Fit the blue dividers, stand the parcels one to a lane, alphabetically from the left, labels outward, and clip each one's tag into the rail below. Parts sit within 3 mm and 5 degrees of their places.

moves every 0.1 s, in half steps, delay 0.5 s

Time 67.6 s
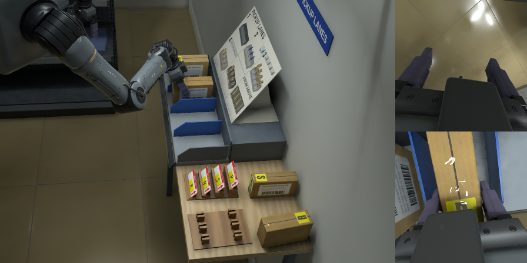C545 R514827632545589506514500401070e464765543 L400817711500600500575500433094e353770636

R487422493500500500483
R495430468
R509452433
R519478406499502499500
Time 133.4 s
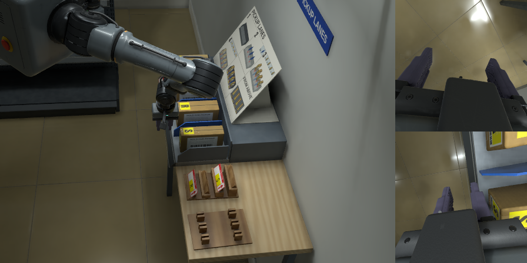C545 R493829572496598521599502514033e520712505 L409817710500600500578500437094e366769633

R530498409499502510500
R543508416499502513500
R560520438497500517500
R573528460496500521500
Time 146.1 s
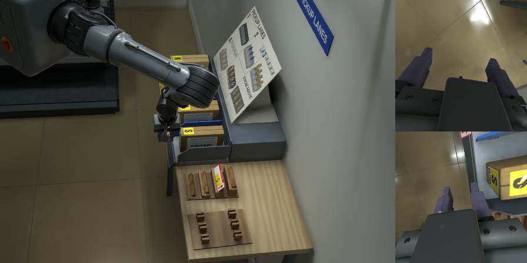C545 R496829557495598521599502513033e516708491 L409817710500600500578500437094e366769633

R594504469497502514500
R602508487497502514500
R602510496497500514500
R602510496497500511500
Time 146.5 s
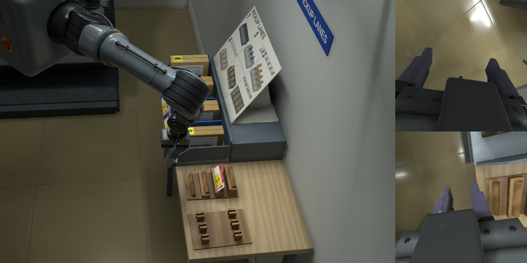C545 R502826535486597519598511513033e508699474 L409817710500600500578500437094e366769633

R595508497497502511500e535526573
R585508496497502511500
R566504498
R541506495499500504500
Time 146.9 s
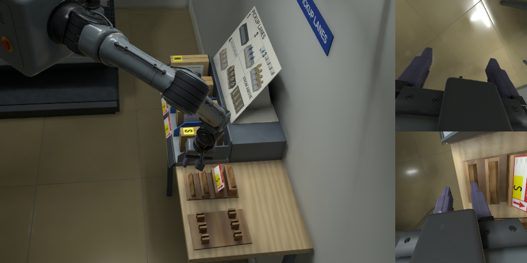C545 R522826526475595518597523512033e510700477 L409817710500600500578500437094e366769633

R520504497
hold
R501500499
hold
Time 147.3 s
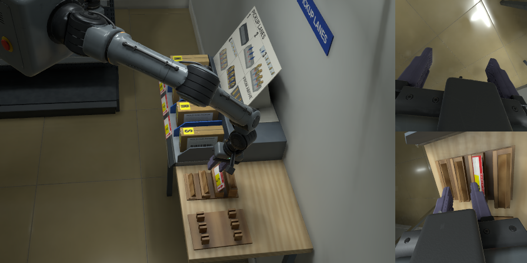C545 R543828525466592517594532511033e518707493 L409817710500600500578500437094e366769633

R500500500
R497502500
R496512499
R493522499
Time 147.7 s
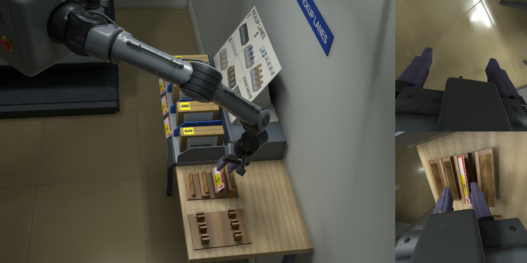C545 R548829525464592517593534511033e519710499 L409817710500600500578500437094e366769633

R489526500
R489526500
R492524500
R493520499
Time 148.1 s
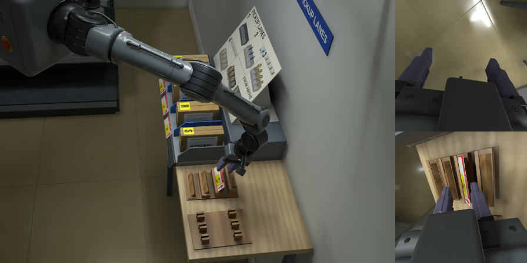C545 R548829525464592517593534511033e519710499 L409817710500600500578500437094e366769633

R496510499
R499504499
R500500500
R500500500500500500467
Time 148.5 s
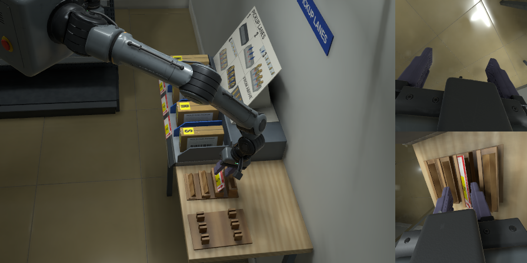C545 R546834525464592517593534511033e519713500 L409817710500600500578500437094e366769633

R500500500
hold
hold
hold
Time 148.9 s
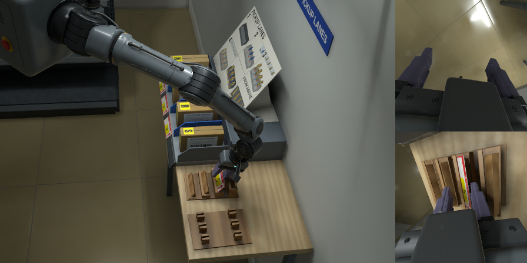C545 R545837525464592517593534511033e519714501 L409817710500600500578500437094e366769633

hold
hold
hold
R500500500
hold
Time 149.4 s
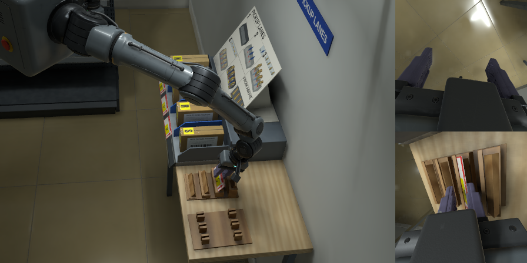C545 R545837525464592517593534511015e519714501 L409817710500600500578500437094e366769633

hold
R507480501
R510462501
R493458502
R463464503499500501500
R431476505500498503500
R408488505500498503500
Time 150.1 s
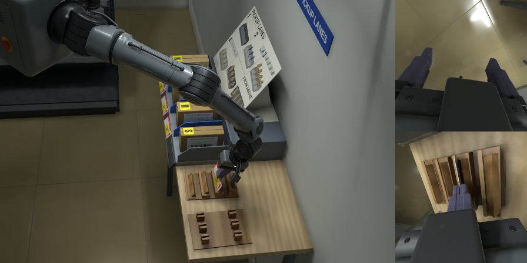C545 R545837525464592517593534511000e519714501 L409817710500600500578500437094e366769633

R398494504
R397494505500500503500
R400494508
R404496515501498499500
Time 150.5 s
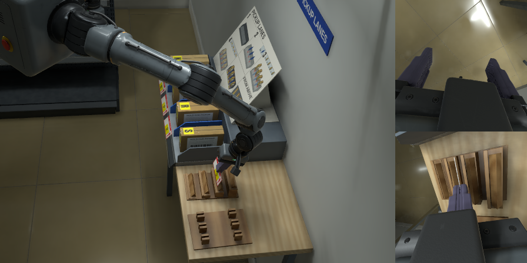C545 R542828525464592516593534511000e518708494 L409817710500600500578500437094e366769633

R417500534503498486500
R434504550504500476500
R457508561504500470500
R477510564505500466500
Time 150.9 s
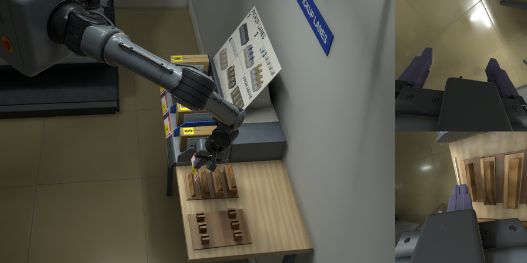C545 R521826526463591516593536512000e513703483 L409817710500600500578500437094e366769633

R487508565507500465500
R491508561504500465500e519522535
R494510564504500465500e523528548
R498514565507500465500e520536551
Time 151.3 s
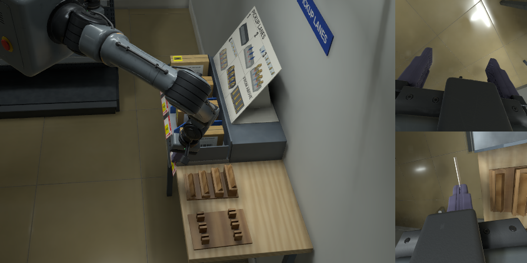C545 R502826533472595517596526513000e510701478 L409817710500600500578500437094e366769633

R502524552505500469500e516542555
R506532542503500475500e515542556
R512534531501500482500
R513530518503500489500
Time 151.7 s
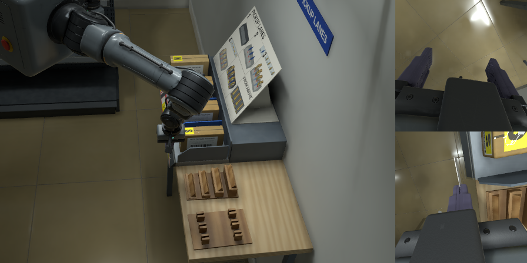C545 R498829547498598520599500513000e513705483 L409817710500600500578500437094e366769633

R509516506
hold
R501500501
hold
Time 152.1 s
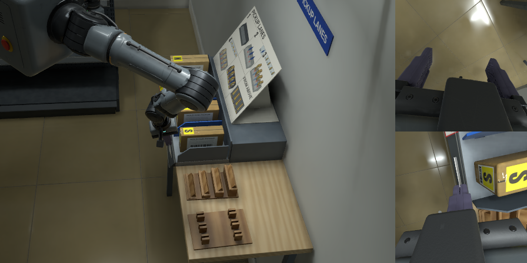C545 R499834560521595523596476513000e517713495 L409817710500600500578500437094e366769633

hold
R500502503
R501506504
R503506503
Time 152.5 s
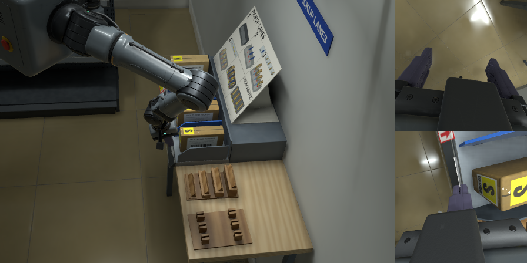C545 R500838562525594524595471513000e517717499 L409817710500600500578500437094e366769633

R501506501
R500508500
R500508500
R503506500
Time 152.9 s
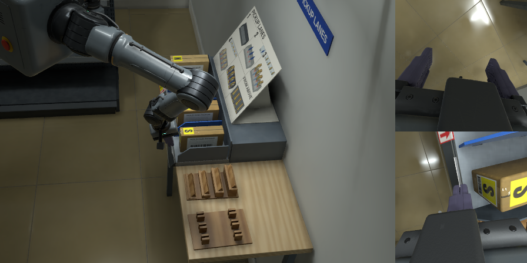C545 R501838562525594524595471513000e518717500 L409817710500600500578500437094e366769633

R504506499
R504506499499500501500
R501508499497500506500
R497510497499500510500
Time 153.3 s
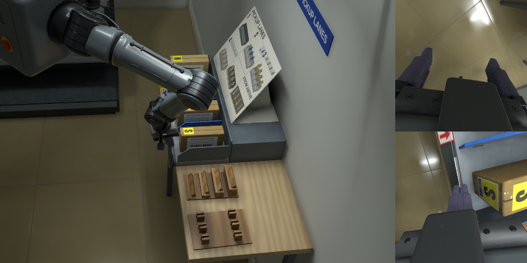C545 R501839563525594525595471513000e518718501 L409817710500600500578500437094e366769633

R493512496499500510500
R491512497
R491514497
R499514499500500497500
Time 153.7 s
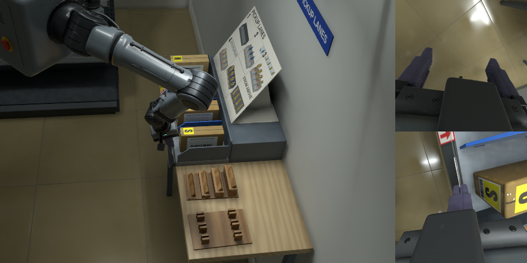C545 R501840563524594524595472513000e518718501 L409817710500600500578500437094e366769633

R507512498500500492500
R514514500501500490500
R520514500500500489500
R525516500500500486500
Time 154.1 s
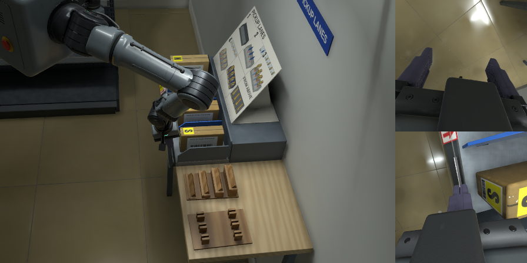C545 R500841563519595524596477513000e518718501 L409817710500600500578500437094e366769633

R527518501500500486500
R523520500501500487500
R520520500500500489497
R517516500500498492497
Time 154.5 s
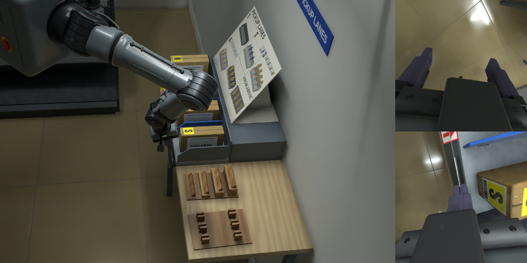C545 R500842563523594525595473513000e517719501 L409817710500600500578500437094e366769633

R514510500500498494497
R508506500
R507504498501500496497
hold
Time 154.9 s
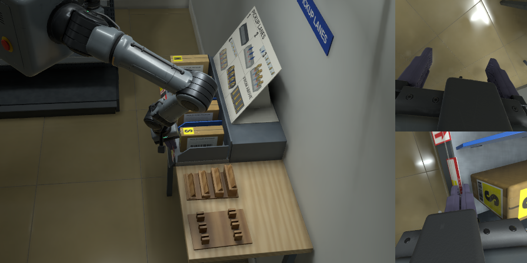C545 R503843563530592525593466512006e517721503 L409817710500600500578500437094e366769633

R507504498500498497500
hold
R507504498500500497504
hold
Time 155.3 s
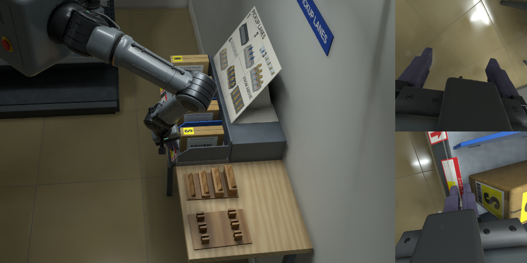C545 R504844563532591525593464512009e517722504 L409817710500600500578500437094e366769633

R504504499500500497490
R501502499
R497500497499498499510
R497500497499498499506
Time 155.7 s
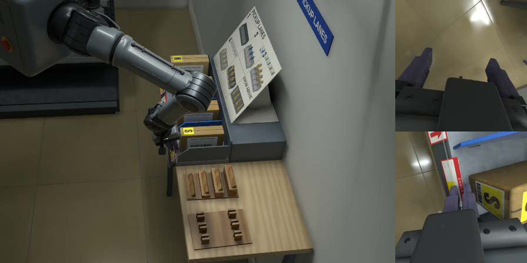C545 R504845563532591526592464512010e517722503 L409817710500600500578500437094e366769633

hold
hold
hold
hold
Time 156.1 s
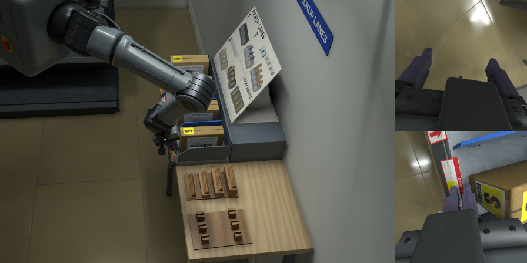C545 R504845563533591526592463512010e517723503 L409817710500600500578500437094e366769633

hold
R496496499
R490492499501500501528
R484494504500500511500
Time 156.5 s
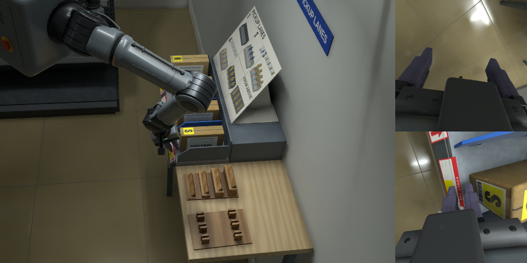C545 R504845563533591525592463513016e517723503 L409817710500600500578500437094e366769633

R479498510496500521500
R479498513496500527500e507488513
R480500512497500525528e507488513
R489500506496500516500e503496506
R494500503497500506500e500502503
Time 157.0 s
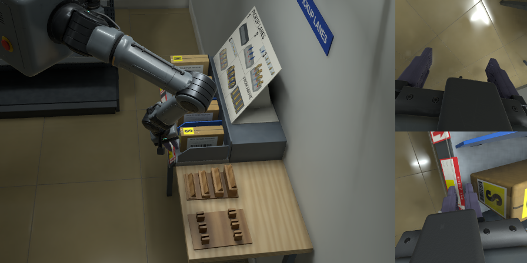C545 R503844563533591526592463513016e517722503 L409817710500600500578500437094e366769633

Re501498501
hold
R500506500500500503500
R500510500499500507500
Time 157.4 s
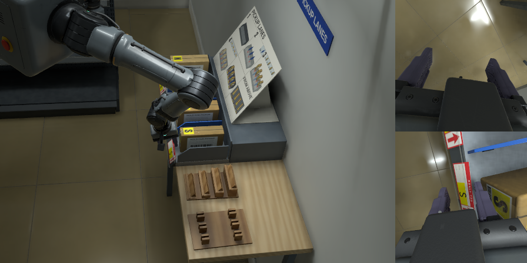C545 R498843565517596524597480513050e518720504 L409817710500600500578500437094e366769633

R497510500499500510500
R494508500499500513500
R491506497499500513500
R494504497499500510500
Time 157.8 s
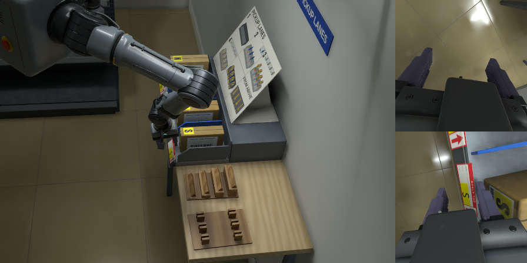C545 R498843566514596523598483513050e518720505 L409817710500600500578500437094e366769633

R499504499
hold
hold
R491488497500500497500
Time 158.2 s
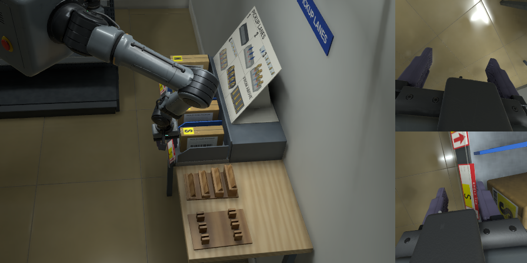C545 R497845566507597522599490513050e518720506 L409817710500600500578500437094e366769633

R483470497500500494540
R477452503501500490540
R470442510503500489540
R462438525501500493540
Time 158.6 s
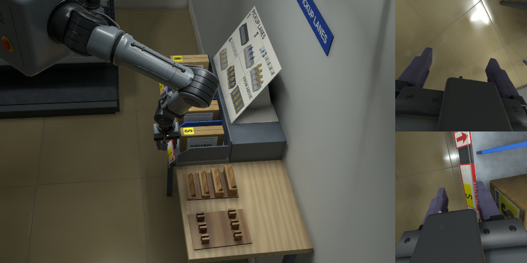C545 R496846566503598521599494514050e518720506 L409817710500600500578500437094e366769633

R457440536500500497540
R459446539500500500533e510496535
R466456532500500500500
R476468524
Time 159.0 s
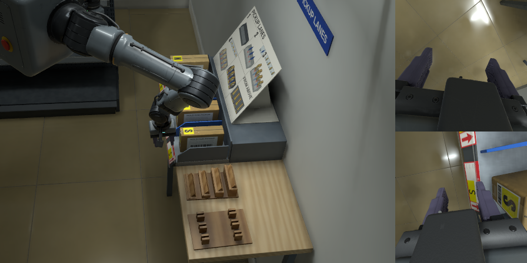C545 R493839565507597522599490514050e518718503 L409817710500600500578500437094e366769633

R483480517
R492490509
hold
hold
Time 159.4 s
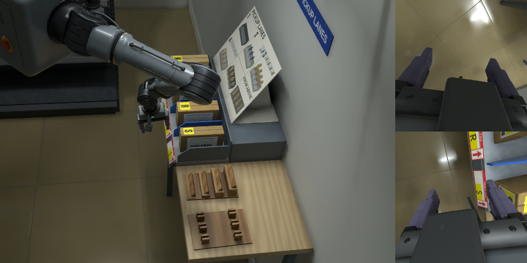C545 R484826572511597523598486513090e520716506 L409817710500600500578500437094e366769633

hold
hold
hold
hold
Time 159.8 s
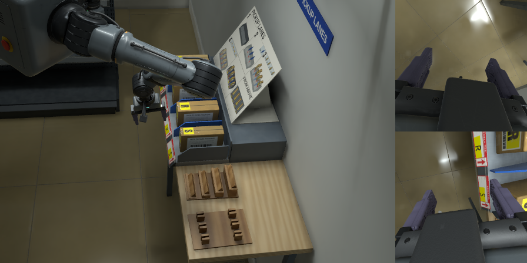C545 R480821576511597523598486513094e521716511 L409817710500600500578500437094e366769633

hold
hold
hold
hold
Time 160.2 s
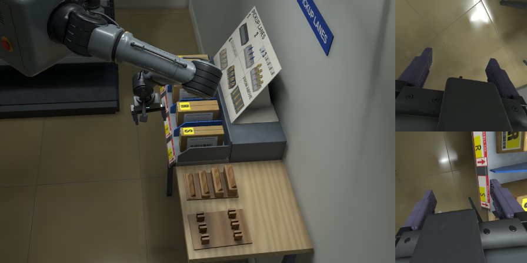C545 R480821576511597523598486513094e521716511 L409817710500600500578500437094e366769633

hold
hold
hold
hold
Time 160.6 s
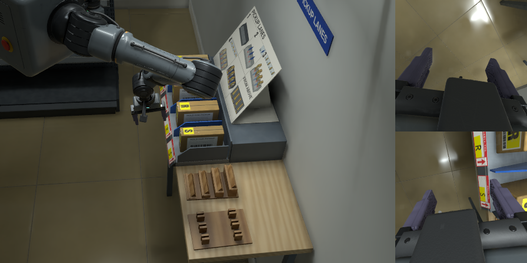C545 R480821576511597523598486513094e521716511 L409817710500600500578500437094e366769633

done
